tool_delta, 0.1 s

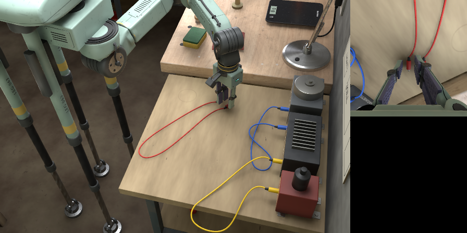R 103 929 916, 0 100 0, -63 0 78, 29. Base. Camera 968, -6 74 68, 100 8 0

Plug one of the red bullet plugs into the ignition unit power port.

R501500516500500500500 B500500500
